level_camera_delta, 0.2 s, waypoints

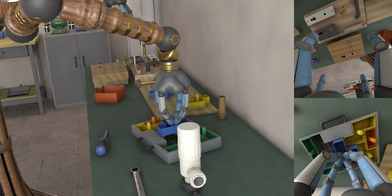R 53 469 1161, 1 100 0, 60 -1 80, 7, tips 0 -13 178, 14 0 178, 0 13 178, -13 0 179. L -191 226 2079, 0 100 0, 59 0 -81, 195, tips 0 110 179, 110 0 179, 0 -110 179, -110 0 179. Base. Camera 551, -3 31 95, 100 8 0

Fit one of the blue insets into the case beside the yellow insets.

R500513500500500500493t500519488i472500481m500472481r529500480 L500500500500500500500 B500500500
